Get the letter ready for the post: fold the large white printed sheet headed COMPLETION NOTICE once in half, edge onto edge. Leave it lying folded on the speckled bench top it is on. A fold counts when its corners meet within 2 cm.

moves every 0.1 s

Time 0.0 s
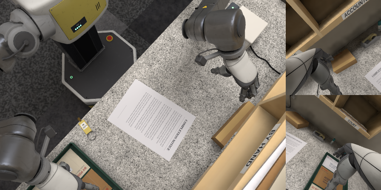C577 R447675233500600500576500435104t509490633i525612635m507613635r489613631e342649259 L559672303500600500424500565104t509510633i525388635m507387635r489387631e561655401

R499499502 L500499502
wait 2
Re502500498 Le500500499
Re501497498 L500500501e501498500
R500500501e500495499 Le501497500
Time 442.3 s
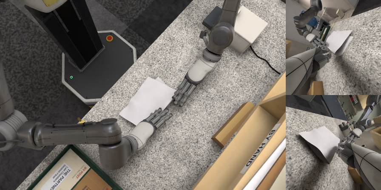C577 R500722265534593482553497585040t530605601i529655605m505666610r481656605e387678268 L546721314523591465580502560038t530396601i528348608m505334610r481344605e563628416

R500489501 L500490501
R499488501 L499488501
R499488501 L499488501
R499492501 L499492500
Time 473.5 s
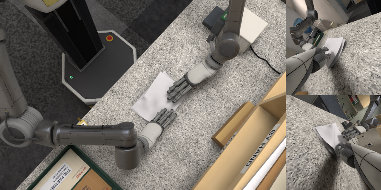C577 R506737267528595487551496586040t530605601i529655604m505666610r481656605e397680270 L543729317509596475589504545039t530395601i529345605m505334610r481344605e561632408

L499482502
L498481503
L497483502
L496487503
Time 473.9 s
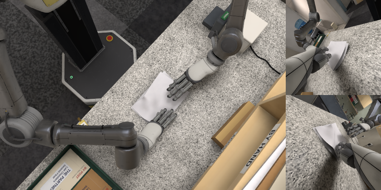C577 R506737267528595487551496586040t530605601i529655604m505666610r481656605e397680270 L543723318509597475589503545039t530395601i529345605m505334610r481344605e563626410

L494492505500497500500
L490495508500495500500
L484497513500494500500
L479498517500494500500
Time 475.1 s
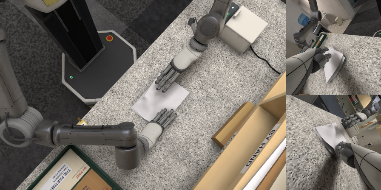C577 R506737267528595487551496586040t530605601i529655604m505666610r481656605e398680270 L530721328513597477582503558039t530395601i529345605m505334610r481344605e565620417

hold
hold
hold
L500506501
L501513501
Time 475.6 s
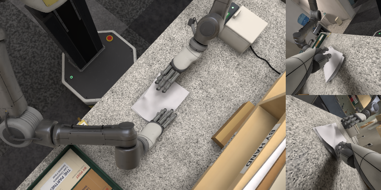C577 R506737267528595487551496586040t530605601i529655604m505666610r481656605e398680270 L530723328512597477582503558039t530395601i529345605m505334610r481344605e565621417

L501516501
L501515502
L501513502
L500512501
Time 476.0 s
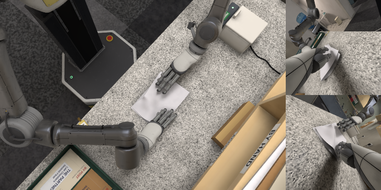C577 R506737267528595487551496586040t530605601i529655604m505666610r481656605e397680270 L531729329512597477582503558039t530395601i529345605m505334610r481344605e564627418

L499511501
L499510501
L500509501
L500509501
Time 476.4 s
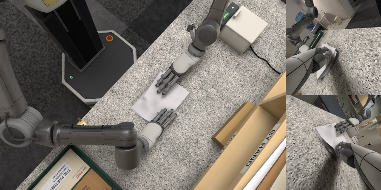C577 R506737267528595487551496586040t530605601i529655604m505666610r481656605e397680270 L531734329512597477582503558039t530395601i529345605m505334610r481344605e563631417

L499508501
L499506500
L499505500
L499504501
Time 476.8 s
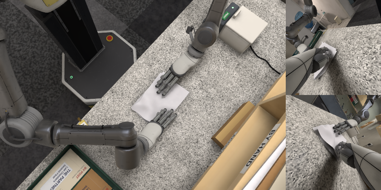C577 R506737267528595487551496586040t530605601i529655604m505666610r481656605e397680270 L531737329512597477582503558039t530395601i529345605m505334610r481344605e562634417

L499502501
hold
hold
R499498500
R499496500
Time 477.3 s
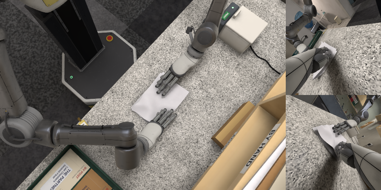C577 R506737267528595488551496586040t530605601i529655604m505666610r481656605e397680270 L531737329512597477582503558039t530395601i529345605m505334610r481344605e562635417

R499495501
R499495501
R499494501
R500494501
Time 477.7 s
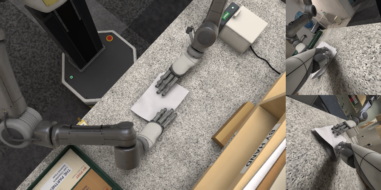C577 R506734267528595487551496586040t530605601i529655604m505666610r481656605e397680270 L531737329512597477582503558039t530395601i529345605m505334610r481344605e562635417

R500494501
R499493500
R499493500
R499493501
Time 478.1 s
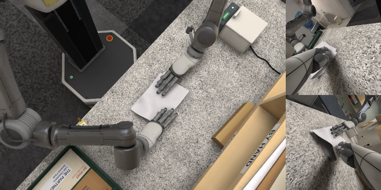C577 R506732267527595487551497586040t530605601i529655604m505666610r481656605e397679269 L531737329513597477582503558039t530395601i529345605m505334610r481344605e562635417

R499493501
R500492501
R500492501
R499492501
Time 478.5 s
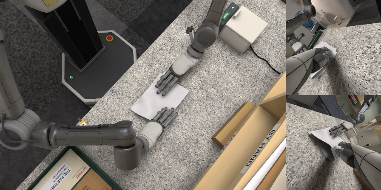C577 R506729267528595487551497586040t530605601i529655604m505666610r481656605e397678268 L531737329513597477582503558039t530395601i529345605m505334610r481344605e562635417

R499491500
R499490500
R500490501
R500489501
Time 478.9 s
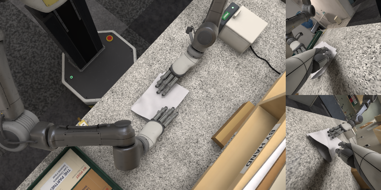C577 R506726267528595487551497586040t530605601i529655604m505666610r481656605e396677267 L531737329513597477582503558039t530395601i529345605m505334610r481344605e562635417

R499488501
R499488501
R499487501e503498499
R499487500
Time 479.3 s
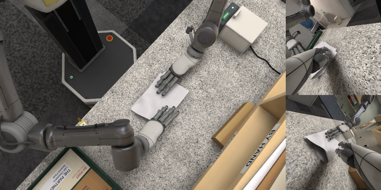C577 R506720267528595487551497586040t530605601i529655604m505666610r481656605e396676266 L531737329513597477582503558039t530395601i529345605m505334610r481344605e562635417

R499492501
hold
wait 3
L500498501
L500497501
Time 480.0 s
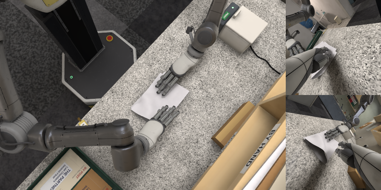C577 R506719267528595487551497586040t530605601i529655604m505666610r481656605e396675266 L531737329513597477582503558039t530395601i529345605m505334610r481344605e562635417

L499496501
hold
L499497500
L499497500
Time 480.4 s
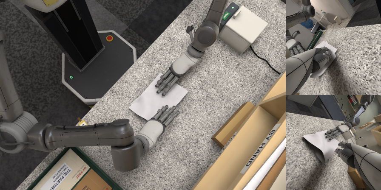C577 R506719267528595487551497586040t530605601i529655604m505666610r481656605e396675266 L531736329513597477582503558039t530395601i529345605m505334610r481344605e562634417

L500497501
L500497501
L499497501
L499497501
